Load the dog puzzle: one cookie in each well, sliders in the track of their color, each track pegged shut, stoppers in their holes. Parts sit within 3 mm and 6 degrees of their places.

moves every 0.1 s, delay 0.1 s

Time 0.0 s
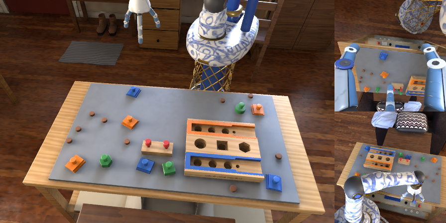C549 R473641488501600500588500452142t500418647i571541647m429541647e542551522

hold
B502499505
B506497517
B513494533
B519491548
B524489560
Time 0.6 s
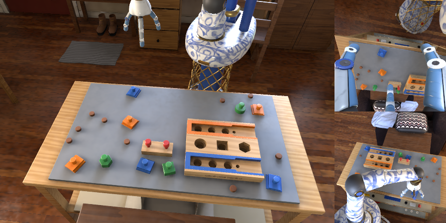C549 R474641480501600500591500458142t500418647i571541647m429541647e541551520

B527488568
B528488571
B527488570
B525489564
B521491553
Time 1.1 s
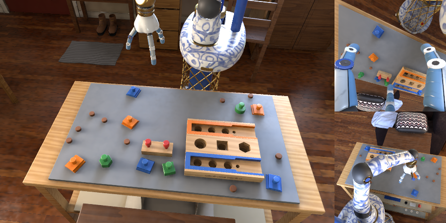C549 R483641450500600501598500481142t500418647i571541647m429541647e538551505

B516493540
B509495523
hold
hold
hold
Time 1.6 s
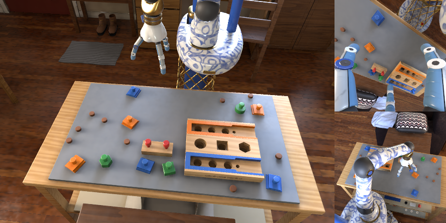C549 R489641439500600501600500491142t500418647i571541647m429541647e538551497

hold
hold
hold
R496503499500502500500t500502500i498499500m502499500
R491506498500505500500t500508500i493496500m507496500
R485511497500507500500t500512500i490494500m510494500
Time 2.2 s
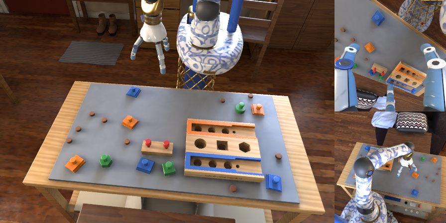C549 R489641439500600500599500490142t500419647i570541647m430541647e538551497

R479515497500507500500t500511500i491495500m509495500
R473519496500508500500t500508500i491495500m509495500
R469521494500508501500t500506500i491495500m509495500
R467523494500508501500t500505500i491495500m509495500
R467524494499508501500t500505500i491495500m509495500
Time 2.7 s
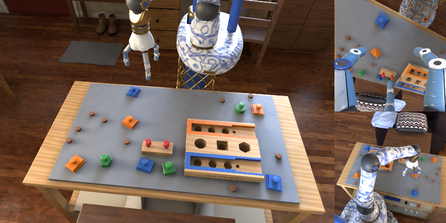C549 R477650437501600501597499477113t500434647i555532647m445532647e533556486

R467524495499508500500t500507500i491495500m509495500
R467523495499508500500t500508500i491494500m509494500
R467523494499508501500t500508500i490494500m510494500
R468523494500508501500t500508500i490494500m510494500
R467524494500508501500t500508500i490494500m510494500
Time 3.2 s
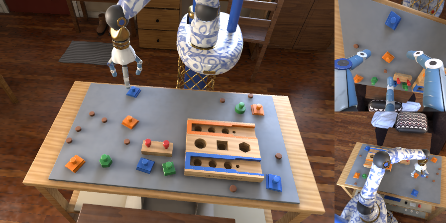C549 R460662433501600501593499463085t500445647i542524647m458524647e521566474

R467524494499508501500t500508500i489494500m511494500
R467523494499508501500t500510500i489494500m511494500e477528485
R467523494499508501500t500512499i495497499m505497499e477529486
R467524494500508501500t500513499i495497499m505497499
R467523494499508501500t500513500i496498500m504498500
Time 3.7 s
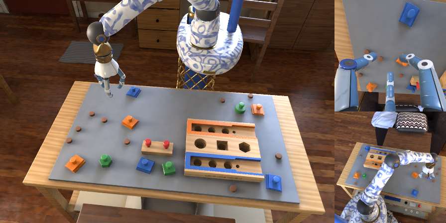C549 R442675430501600501586500450053t500460647i527516647m473516647e508581466

R468523494499508501500t500503499i494497498m506497498
R467523494499508501500t500512495i480488491m520488491
R468525494499508501500t500503500i500500501m500500501
R470524494499508501500t500509498i493496497m507496497
R475522495499508501500t500497503i509506504m491506504
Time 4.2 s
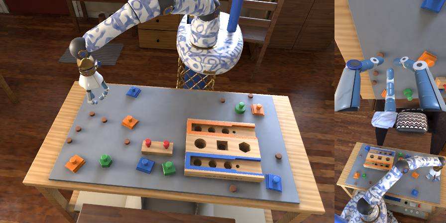C549 R426687427501600501578500438022t500476644i514508643m486508643e494600463

R482519497499508501500t500497502i507504502
R490514498499507501500
R495509499500505501500
R498504499
Rm499500500
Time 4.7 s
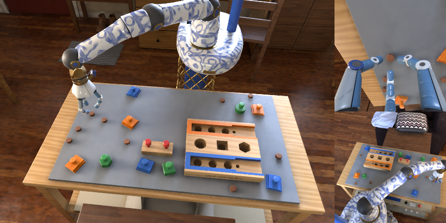C549 R418696425500600500570500428037t500473647i523513646m478513646e486614464

R500500500499500500500
hold
hold
hold
R501506499
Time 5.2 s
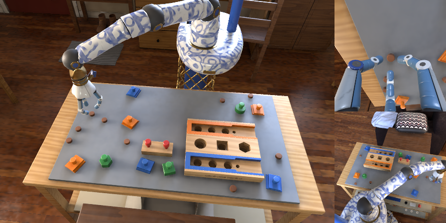C549 R417697425500600500569500428038t500473647i523513646m477514646e486614464

R501513498t500502500i499499500m501499500
R501517498t500504499i497498499m504498499
R500517499t500502500i499499500m501499500
R500513500t500505500i495497500m505497500
R500508500i492495501m508496501
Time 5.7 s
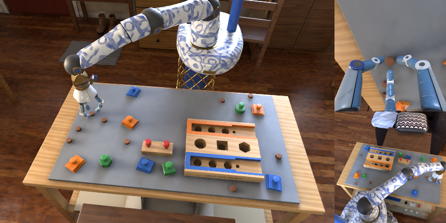C549 R418703425500600500570500428033t500476646i522512646m479512646e485618464

R500503500t500505500m504498500
R500501500t500505500i496498500m505497500
Rt500503500m501499500
Rt500502499i495498498m505497498
Rt500505497i491495495m509495495
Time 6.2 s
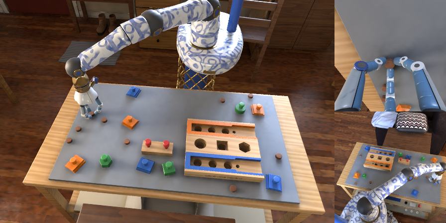C549 R418705425500600500569500428020t500481647i515509647m484509647e485619464

Rt500506497i490494495m510494495
hold
Rt500506497
R500499500t500507497
R500494500
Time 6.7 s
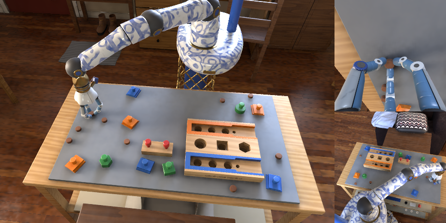C549 R418705425500600500570500428018t500482646i514508646m486508646e485619464

R501487500m510495495
R504481499i491494495
R509478497m510494495
R521476491501499500500
R534478486e530467485
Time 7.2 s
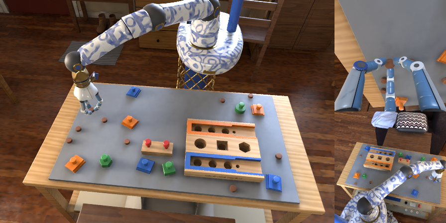C549 R420697424500600500570500428018t500482646i514507646m486508646e487613463

R545483483500499500500e536465483
R550489481e536468486
R552494480500499499500e536474488
R552497479501499499500
R552499479
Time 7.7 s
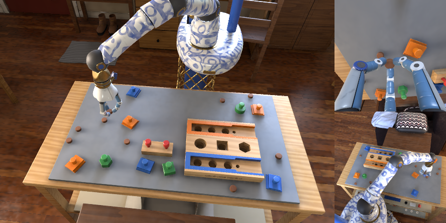C549 R445691414500600499571500429018t500482646i514507646m486508646e505596456

R552499480
R553499480500499499500
R553499480
R552499479500499500500e533492493
R552499479e534495493
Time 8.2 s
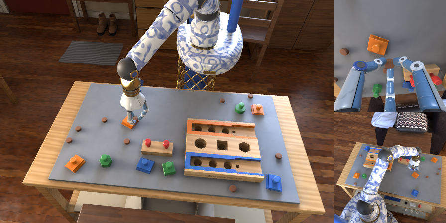C549 R472690404500600500572500430018t500482646i514507646m486508646e523587453

R552499479500499499500e531496495
R551499480
R552499480
R553499480501499500500
R553499480
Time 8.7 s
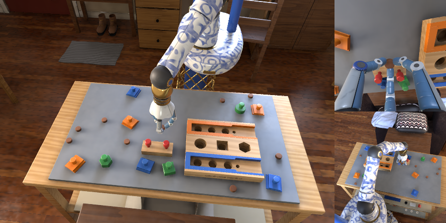C549 R500690394500600500572500431018t500482646i514507646m486508646e539585451

R552499479500499499500
R551500480e527505497
R549501481500499500500
R543503483500499500500
R533505487
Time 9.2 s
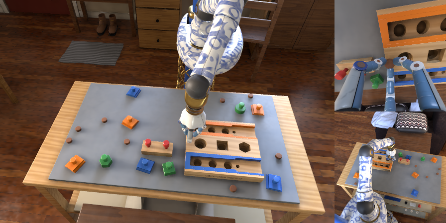C549 R527690384500600501574501433018t500482646i514507646m486508646e554587449

R520508492499499499500
R510508496
R504505499
hold
Rt500508496i490495495m509493495
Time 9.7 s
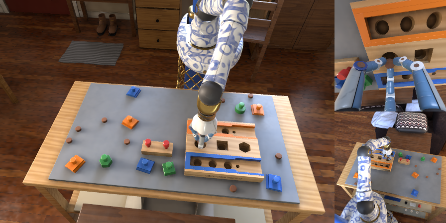C549 R534693381500600500574500433018t500482646i514507646m486508646e558590448

hold
hold
R500502500501500500500t500504499i495497498m505497498
R501505500t500500501i500499500m501500500
R501505500t500499500i501500500m499501500
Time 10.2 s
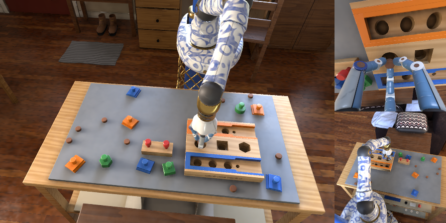C549 R534694381500600501574500433019t500481646i514507646m486508646e558590448

R500503500t500499500i501501500m499501500
Rt500498499i502501499m498501499
Rt500497500i502502500m498501500
R500499500t500494500i506504500m494503500
R500497500t500496500
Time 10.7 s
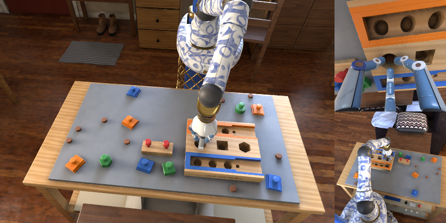C549 R534695381500600501574500433025t500477646i517509646m483510646e558591447

Ri504503500
Rm498501500
hold
Rm499501500
R500499500t500499500i501501500m498501500
R500494500
R499488501i501501500
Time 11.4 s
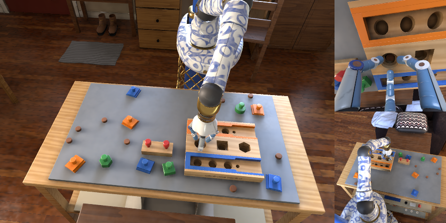C549 R534694381500600501574500433036t500474646i522513646m478513646e558591447

R493484502
R484484502
R470487503
R458491504
R451495506500499501500e478502498
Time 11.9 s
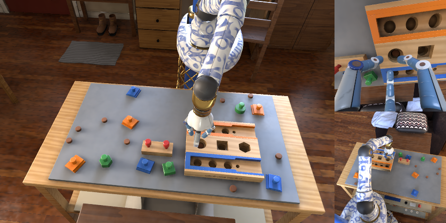C549 R528687382500600501574500433038t500473646i523514646m477513646e554587449

R447497506e476505497
R446498506e471507497
R444498506e468508497
R445499506e468510498
R446499507e467512498
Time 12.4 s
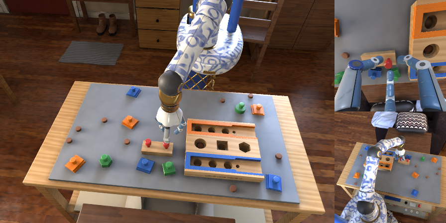C549 R501686384500600501575500434038t500473646i523514646m476513646e540590447

R445501507e466516499
R446503506500499500500e465519500
R447509506e464524501
R451514505e466528501
R462520504
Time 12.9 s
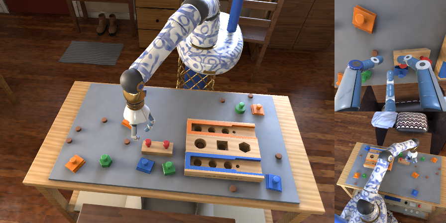C549 R473687387500600501576500435038t500473646i523514646m476513646e521600447

R476522502
R488520501499499501500
R495513501
R499506500
R500502500
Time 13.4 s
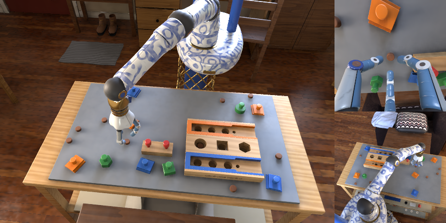C549 R461697388500600501576500435038t500473646i523514646m476513646e512610447

hold
hold
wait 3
R500499499
hold
hold
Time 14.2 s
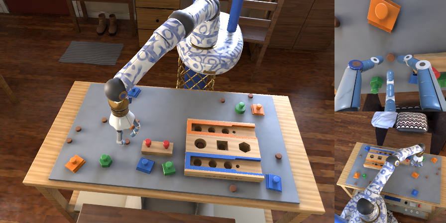C549 R461697388500600500576500435038t500473646i523514646m476513646e512611446

hold
R501505501
R502511500t500501500i499499500m502499500
R501515500t500503499i496498499m504498499
R500517500t500502500i499499500m501499500
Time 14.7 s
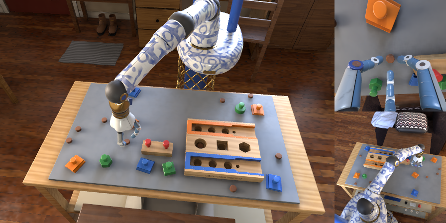C549 R461700388500600500576500435036t500474646i523513646m477513646e512611446

R500514500t500506500i495497500m505497500
R500508500t500507501i495497501m506497501
R500504500t500502499i496497498m504498498
Rt500501500i499499500m501500500
Rt500504500i496498500m503498500
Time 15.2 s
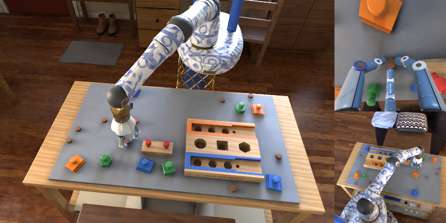C549 R461705388500600500576500435023t500480646i517509646m483510646e511615446

Rt500503499i497499499m503498499
Rt500501500i499500500m500500501
Rt500501499i498499499m502499499
Rt500505499i494496498m506497498
Rt500508497i490494496m511494495
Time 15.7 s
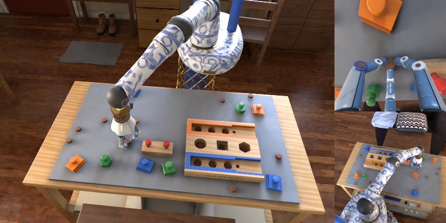C549 R461705388500600500576500435021t500482646i516509646m484509646e511615446

R501498500t500508497i490494495
R501494500
R500488500
R501480500
R505474498
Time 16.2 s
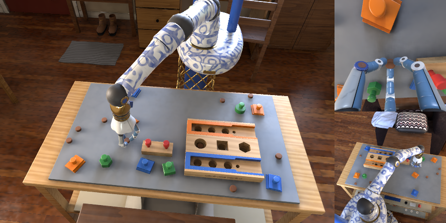C549 R461702388500600500576501435018t500483646i515508646m485509646e512613446

R515469495500499500500
R526467490
R537472486500499499500
R546480482500499499500
R551489480500498500500e532490494
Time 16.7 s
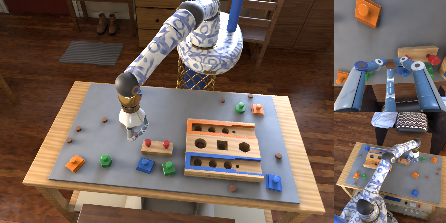C549 R474687383500600500577500436018t500483646i515508646m485509646e519603446

R553495479e533496492
R553500480
R553503480500499499500
R553505480500498499500
R553506479
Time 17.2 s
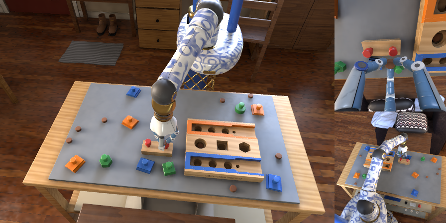C549 R501686373500600500579500438018t500483646i515508646m485509646e535600443

R552506479500499500500
R550506480500499500500
R542508484500499499500
R531510488500498499500
R519510492
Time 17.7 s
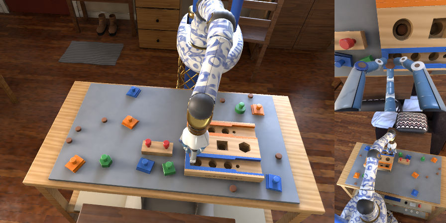C549 R526690364500600501580500440018t500483646i515508646m485509646e546606440

R510509496
hold
R501501500
Ri491494495m509494495
R500500500
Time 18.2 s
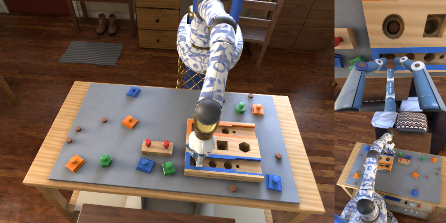C549 R530693362500600500580500441018t500483646i515508646m485509646e548610439

hold
hold
R500503500t500504498i496497498m505497498
R500507499t500501500i499500500m500500501
R500507499t500499500i501501500m499500500
